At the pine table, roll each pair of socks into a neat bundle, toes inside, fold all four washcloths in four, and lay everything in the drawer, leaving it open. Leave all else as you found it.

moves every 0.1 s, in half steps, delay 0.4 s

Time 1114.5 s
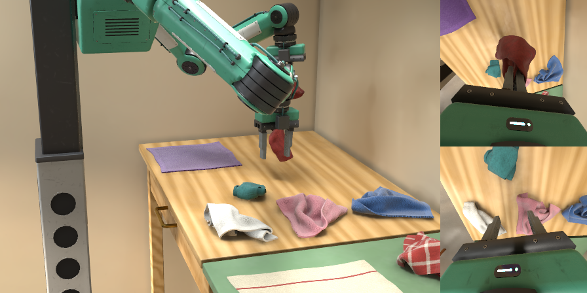C518 R539642665499600500593501536061e522574574 L553610728509600497596491475004e479593779

hold
hold
hold
hold
L499502502
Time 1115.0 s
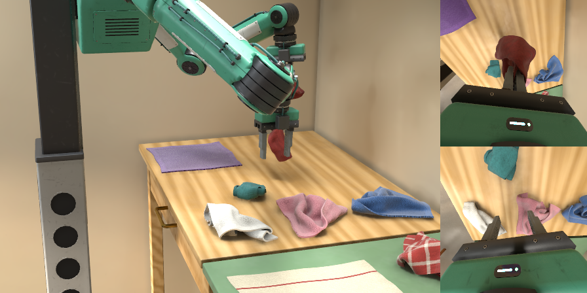C518 R539642665499600500593501536061e522574574 L553610728509600497596491475004e479593779

L502520510500498496500e494496520
L503540520499496493500e482496538
L502546526498494490500e473502538
L503546529498494487500
L502544530497494485500
L501544532494492481500
L502542535494488477500
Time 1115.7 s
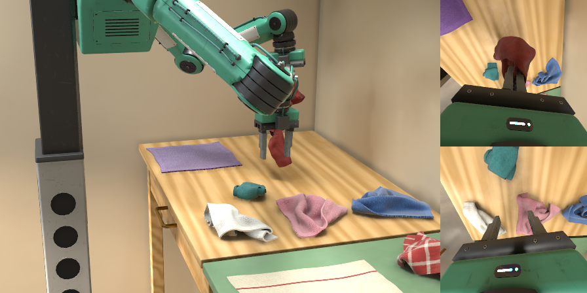C518 R539642665499600500593501536061e522574574 L554617732513599497596486477004e475593785

L503542538495486475500e434530513
L502540539493486474500
L501540541493486474500
L500536543493486474500
L500536543495488475500
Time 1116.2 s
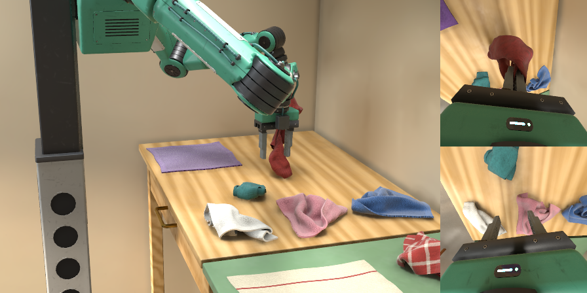C518 R539642665499600500593500536061e522574574 L555629740532595495594468486004e460599790

L501534541493488474500
L500532538493486474500
L501530537493486476500
L500530538491486475500
L500528538491484475500e448510495
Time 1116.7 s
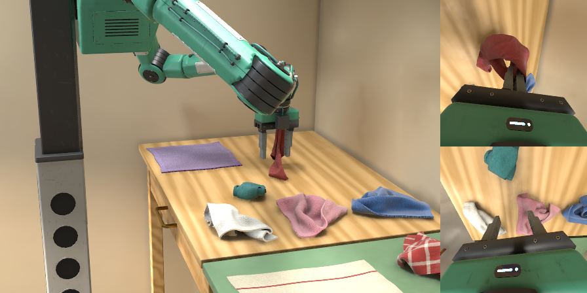C518 R539642665499600500593501536061e522574574 L556640752553584495585447499004e442604794

L498526538491484475500
L499524536491486475500
L499524536492486473500
L501522537492484473500
L500520534493486476500
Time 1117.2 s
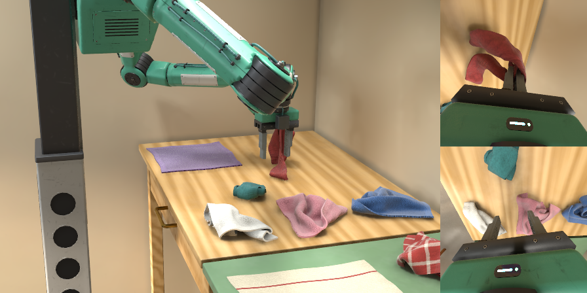C518 R539642665499600500593500536061e522574574 L556648762572570497569429515004e428607793

L498512521494492486500
L496504507498496495500
hold
hold
hold
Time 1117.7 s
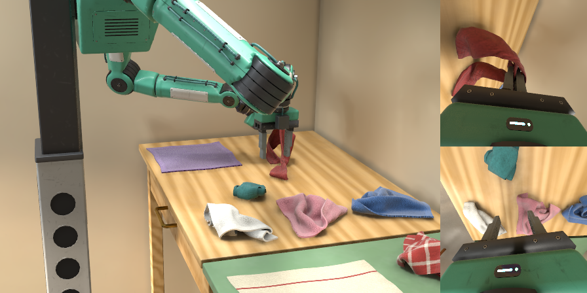C518 R538642665499600500593501536061e522574574 L556654771585553502551418527004e418612785

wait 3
L498474490501502498500
L497450480503506499500e502490522
L495440475504508500500e505488525
L494442472503506499500e508490520
L495446470503506499500e509494514
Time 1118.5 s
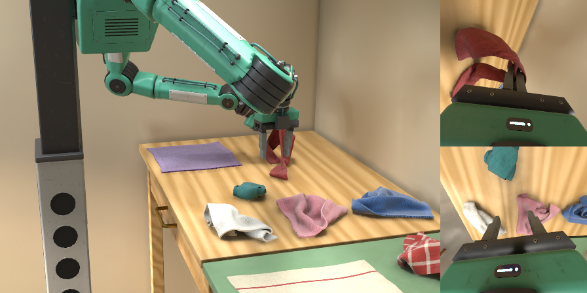C518 R539642665499600500593501536061e522574574 L556654770585553502551418527004e418612784

L496448469504508500500
L497450467505508498500
L495454466504506497500
L496460464503506499500
L496464464503508499500
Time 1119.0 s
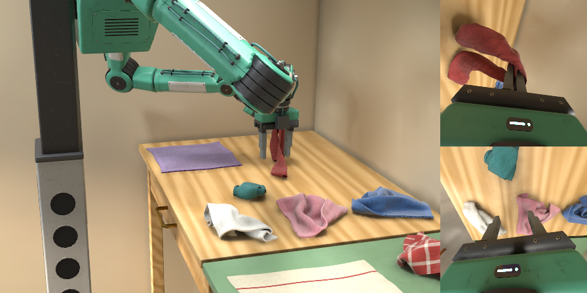C518 R538642665499600500593501536061e522574574 L556639763585553499552417521004e419610789

L496466461503508499500
L497468460503508499500e520500501
L497470455503508499500e522500498
L497470455503508499500e522502493
L496470452503508499500e522504489
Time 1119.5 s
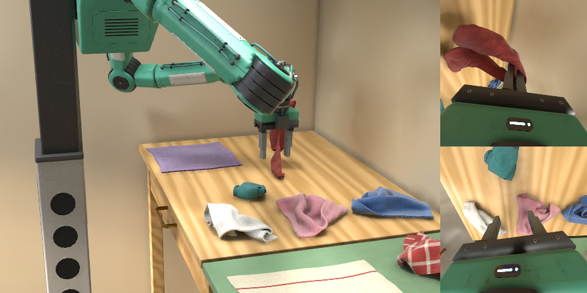C518 R538642665499600500593501536061e522574574 L555628754585553495553416514004e422610788

L497472451503510499500e523504487
L496474448503508499500e525504484
L497476446504508497500
L498478444504508497500
L496480444503510499500
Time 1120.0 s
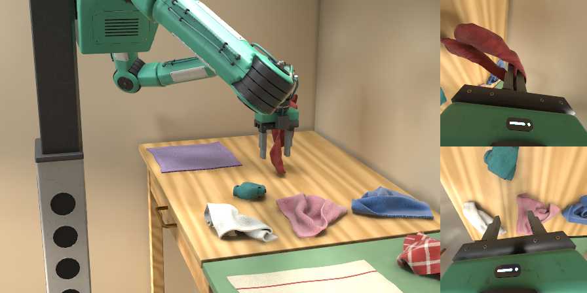C518 R539642665499600500593501536061e522574574 L555621742584553490554416508004e427611786

L497482442503508499500
L498484440503508499500e530506473
L497486437503508499500e530506473
L497490442503508499500e527506471
L497494462
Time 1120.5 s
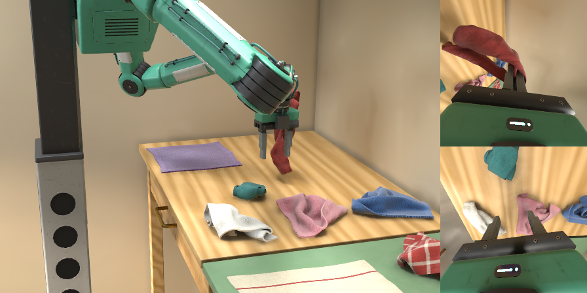C518 R539642665499600500593501536061e522574574 L555615727584552485553415502004e432613780

L496496486500502500500
hold
hold
hold
hold
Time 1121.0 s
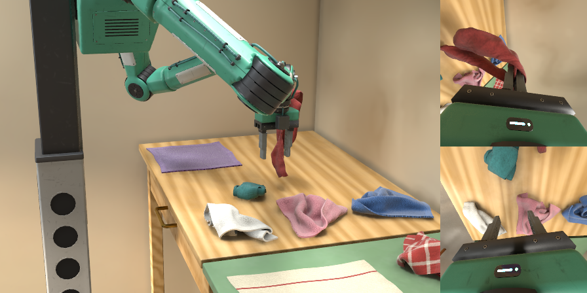C518 R539642665499600500593501536061e522574574 L555613713583553481553415497004e437614774

hold
hold
hold
hold
hold
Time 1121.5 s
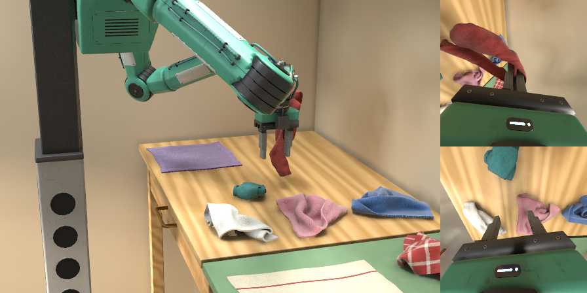C518 R539642665499600500593501536061e522574574 L555613713583553481553415497004e437614774

hold
hold
hold
hold
hold
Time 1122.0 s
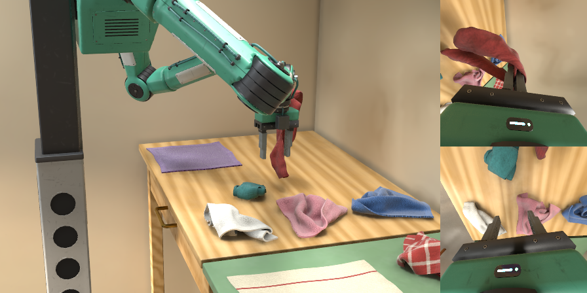C518 R539642665499600500593501536061e522574574 L555613713583553481553415497004e437614774

hold
hold
hold
hold
hold
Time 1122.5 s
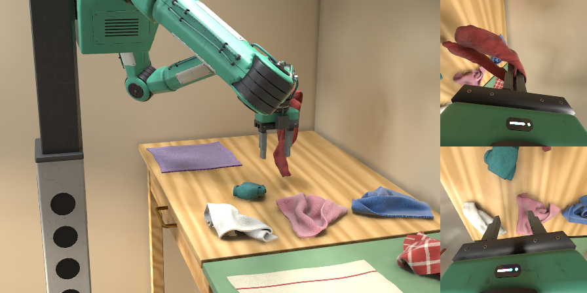C518 R539642665499600500593501536061e522574574 L555613713583553481553415497004e437614774

hold
hold
hold
hold
hold
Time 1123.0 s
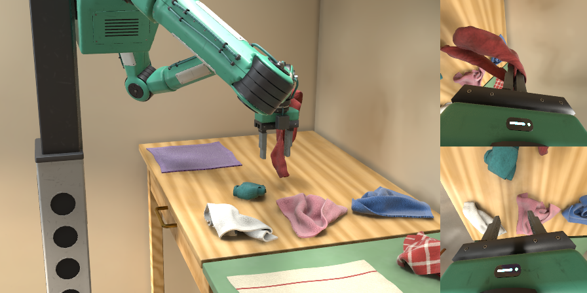C518 R539642665499600500593501536061e522574574 L555613713583553481553415497004e437614774

hold
hold
hold
hold
hold
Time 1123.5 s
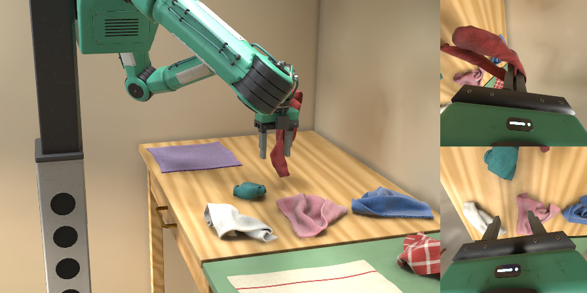C518 R539642665499600500593501536061e522574574 L555613713583553481553415497004e437614774

hold
hold
hold
hold
hold
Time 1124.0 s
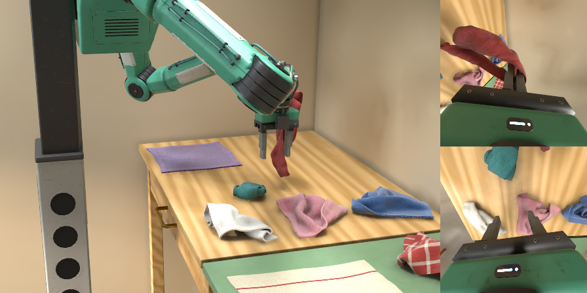C518 R539642665499600500593501536061e522574574 L555613713583553481553415497004e437614774

hold
hold
hold
hold
hold
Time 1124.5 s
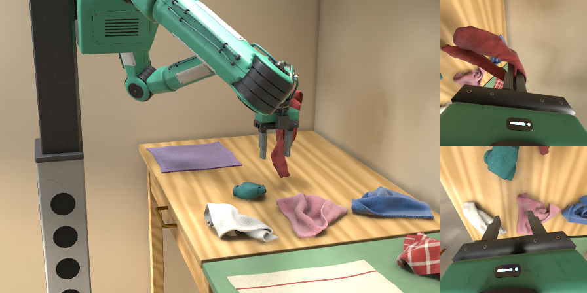C518 R539642665499600500593501536061e522574574 L555613713583553481553415497004e437614774

hold
L491516513
L481534524
L473540526
L467536523500502500500
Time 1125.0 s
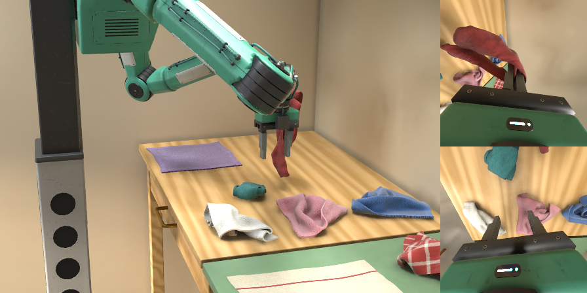C518 R539642665499600500593501536061e522574574 L555613713583553481553415497004e437614774

L461532518e461492527
L456530511502504501500
L451530508
L449528507501502498500
L449526507501502498500
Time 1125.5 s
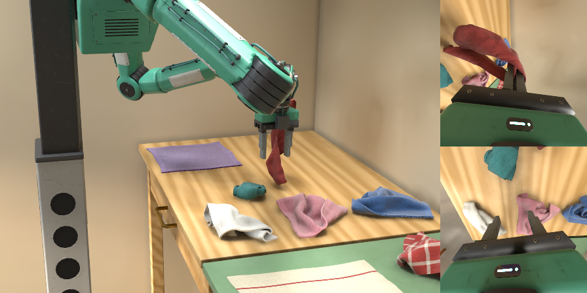C518 R538642665499600500593500536061e522574574 L549621719583553481553415497004e426614779

L451528508500504500500
L454530510e457488520
L456532511e458488516
L456534511500502500500
L457534509
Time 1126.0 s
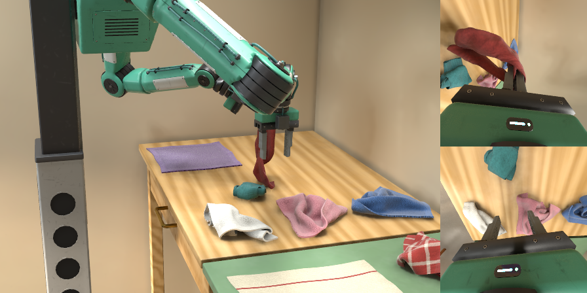C518 R538642665499600500593500536061e522574574 L536630721582553479553416495004e412612783

L457532509
L459532510501502498500
L459534510
L458536511500502500500
L458536511e465486506
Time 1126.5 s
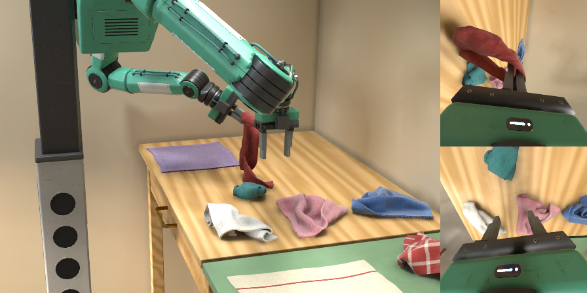C518 R539642665499600500593501536061e522574574 L525639723582553477553416494004e400609785

L461534509500502500500
L475520505
hold
hold
hold
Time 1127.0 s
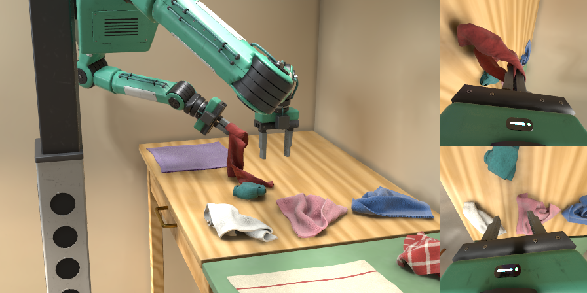C518 R538642665499600500593501536061e522574574 L515648726581553476553416493004e391606786

hold
hold
hold
hold
hold
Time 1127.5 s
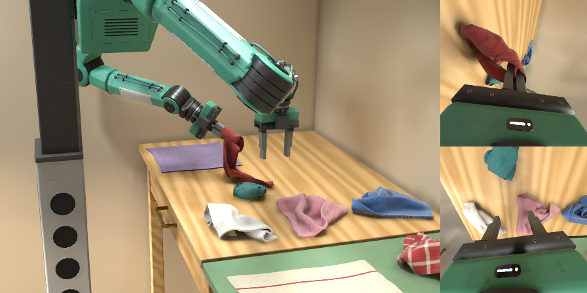C518 R539642665499600500593500536061e522574574 L512650726581553475553416493004e388605786

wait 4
R509500534503508499497 L486502513501486498500
R519504567505516498495 L475506525501474498500
R521506579507520499500 L471506530500470500500
R520510574507520499500 L474504527500474500500
R517514570507520499500 L485502515
R514518567507518499496 L495500504501494498500
R509520564507518499500 Le502502501
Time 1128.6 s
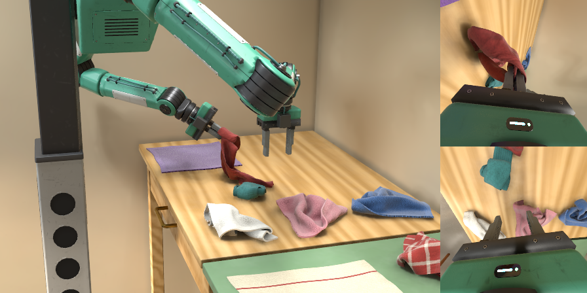C518 R542643676500600504596499527056e524578583 L508651730584553487554416501004e378605774

R505522559507520499500
R499524554507520499500
R493526548507518499500
R487532545505514498500
R484540543503510499497
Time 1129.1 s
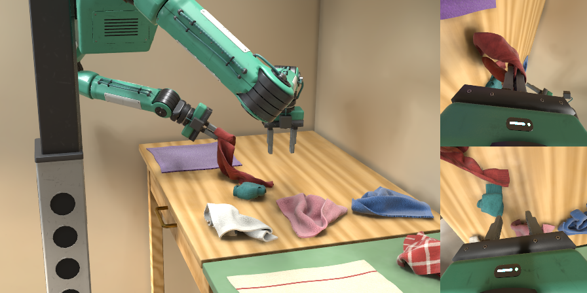C518 R545647693500600509599499511052e525584596 L506652732585553493553415505004e374605768

R483550541502508501497
R483558536502508501500
R487562529500508500500
R489564521500506500500e486518535
R492564514
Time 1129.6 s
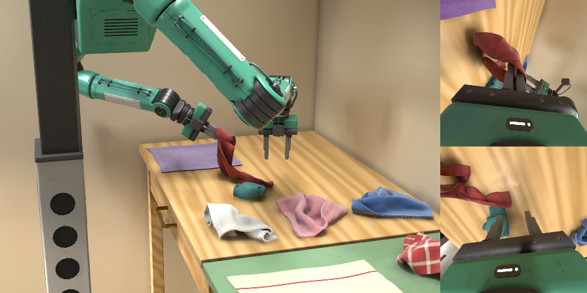C518 R543658707501599514600499496049e521592609 L506652732585553493553415505004e374605769

R494560506501502498500 L498498499
R496538503
hold
hold
hold
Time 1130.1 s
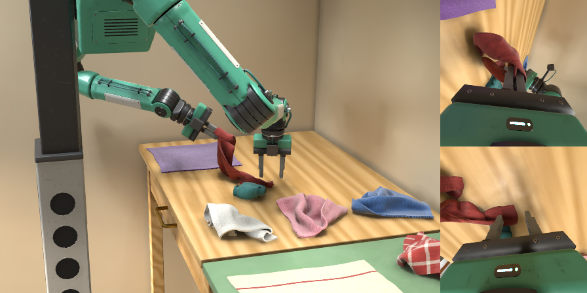C518 R540676712501599514600500492049e516598618 L506652732585553493553415505004e374605769

hold
hold
R501498498 L499498497
hold
hold
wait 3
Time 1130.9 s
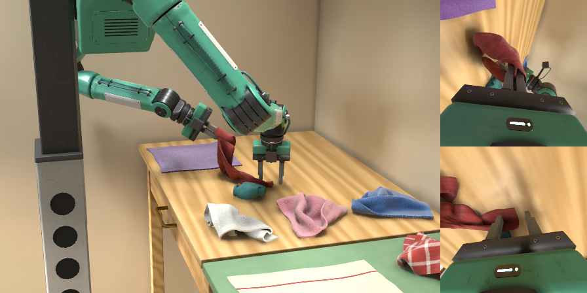C518 R541678712502599514600499492049e516598618 L506652732585553493553415505004e374606769

R498500499
R498502499
R498502499500500500494
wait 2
R498500499
R498502499500500500493
hold
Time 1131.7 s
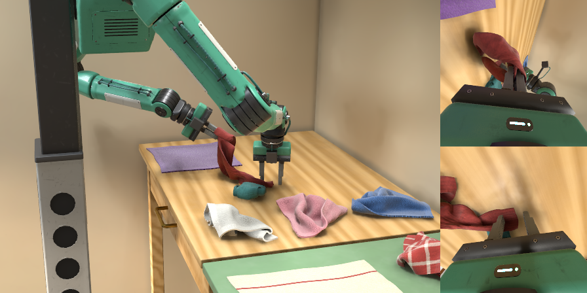C518 R541678712502599514600499492043e516598618 L506652732585553493553415505004e374606769

R498498499500500500492
hold
R498498499500500500493
hold
R498500499500500500493
hold
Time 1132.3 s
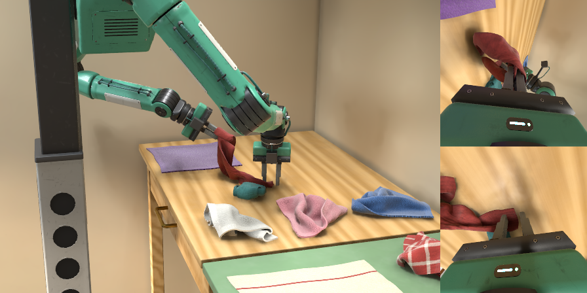C518 R541679712502599514600499492028e515598619 L506652732585553493553415505004e374606769

R500502500
R500502500
R498502499500500500495
hold
R498500499500500500497
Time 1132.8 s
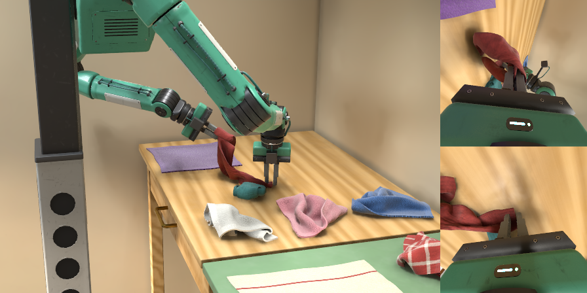C518 R541679712502599514600500492014e515598619 L506652732585553493553415505004e374606769

hold
R498502499500500500506
hold
hold
hold
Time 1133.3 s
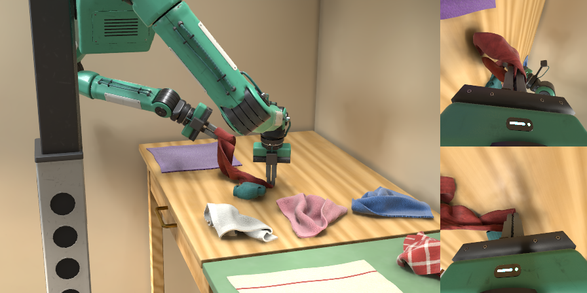C518 R541680713501599513600500492002e515598619 L506652732585553493553415505004e374606769

R498502499500500500497
hold
R499500497
hold
R498502499501500498497
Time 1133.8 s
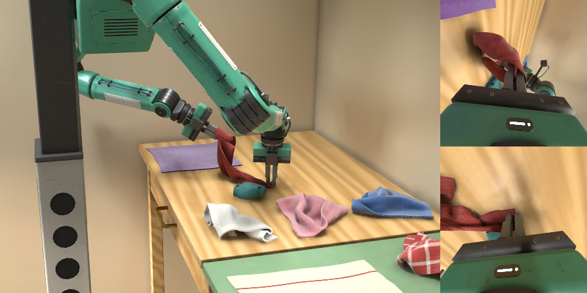C518 R541680713501599513600500492002e515598620 L506652732585553493553415505004e374606769

R498502499
hold
R499502497500500500504
hold
hold
hold
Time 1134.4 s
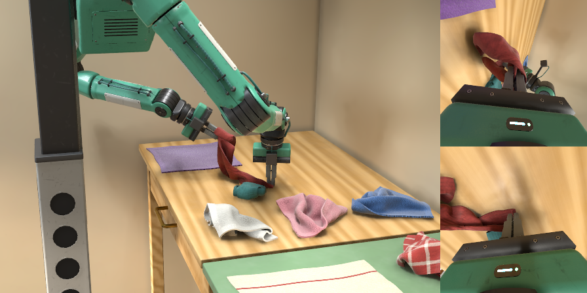C518 R541680713502599514600499492002e515598619 L506652732585553493553415505004e374606769

hold
R499486497499504502500 L504494505
R499472497496508503500 L510490512
R499462497495510502500 L512488516501502498500
R498460499496508500500 L514486516
R499462497497508501500 L514486516500500496500
R497462496496510503500 L515486515
R498462495495510502500 L516486513
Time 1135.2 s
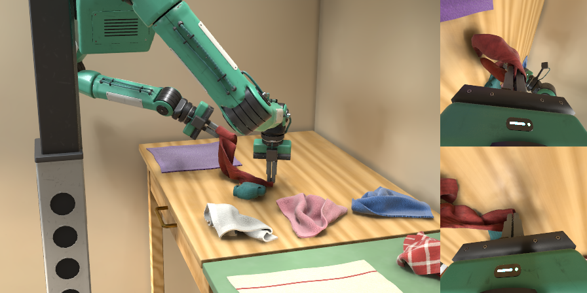C518 R541676712501599512599500488002e516598619 L508651734585553493553415504004e375606770

R500462496495510502500 L519484515499500497500
R502462496496518503500 L520484517
R500462496497526501500 L518484517501500498500
R499462493497530501500 L521480516501500498500
R500462491497532501500 L524478515499500497500
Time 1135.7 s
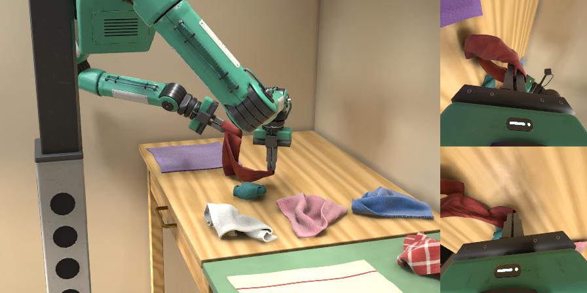C518 R541666712501600508598501479002e518596618 L512647738586551493551414504004e379606775

R503462490497532501500 L526476516500500496500
R503462490497532501500 L527476517
R500462491497532501500 L527476517e533498531
R500462491497530501500 L526476514499500497500
R502462492497530501500 L526476514
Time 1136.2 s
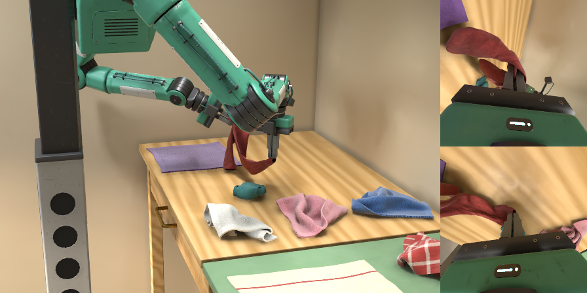C518 R542655710501600505588502453002e518596617 L519642744587549493549413505004e385606781

R500462491497530501500 L526476514
R500464491497532501500 L526476514501500498500
R501464494497532501500e505496507 L526478511502500496500
R500464496497530501500 L525480509500500496500
R500464496497530501500 L523482508
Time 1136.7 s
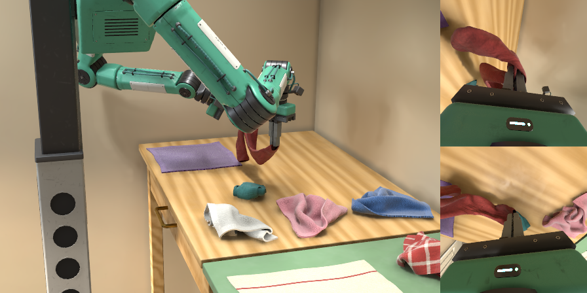C518 R542645708501600503571501429002e518596616 L527636748588547493548412505004e393606788

R499466497497530501500 L520484506
R498468499497528501500 L519484503
R496468498498528499500 L519486503501500498500
R496466498500528500500e510492503 L519486503e525498513
R498466499500528500500e522480498 L517486502499500497500
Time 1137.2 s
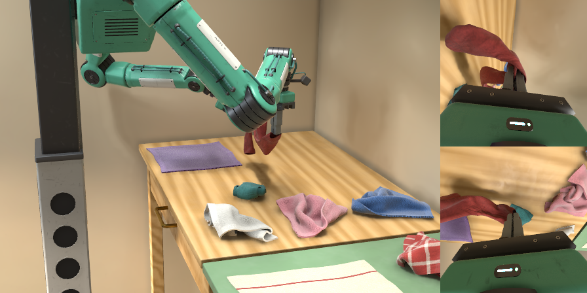C518 R543636707500600500548501412002e518596618 L534631751589546493546411505004e399606791

R499468497500530500500e527476496 L517488502
R498468499500530500500e525476495 L517488502
R496468498500528500500e524476497 L517486502501500498500
R496468498499528497500e524474497 L516486504
R496470500498528499500e524474497 L514490503499500497500
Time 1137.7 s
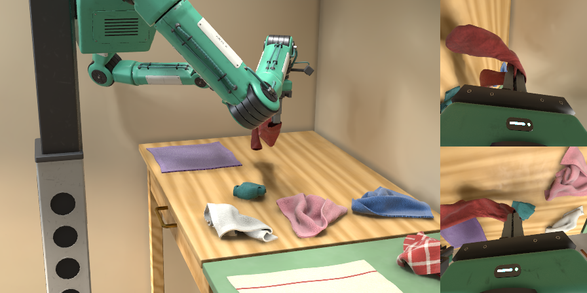C518 R543628707500600500525500403002e520594619 L539628753589545493545411505004e403606793

R496470500500528500500e525472500 L512490502
R497470501500528500500e525472500 L512490502
R495472502500528500500e523472499 L512492502501500498500
R495472502500526500500e522474501 L511492501
R497482501500516500500e513484500
